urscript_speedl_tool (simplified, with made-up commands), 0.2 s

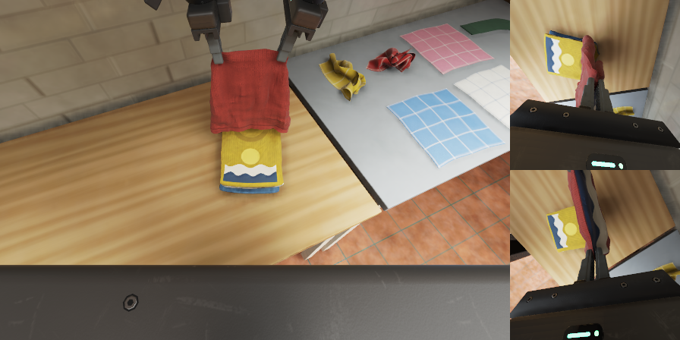R 60 328 479, -26 97 3, -2 -3 100, 5. L -81 333 478, 9 100 4, -1 -4 100, 5. Base. Head 0 60. Camera 638, 0 87 50, 100 0 0

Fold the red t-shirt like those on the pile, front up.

right: speedl(in_tool([0.017, 0.025, -0.053, 0.05, -0.04, 0.01]), a=5)
right: rq_move(245)
left: speedl(in_tool([-0.005, 0.024, -0.050, 0.07, 0.01, 0.00]), a=5)
left: rq_move(244)
set_base([0.000, 0.000, 0.00])
set_head([0.00, 0.00])
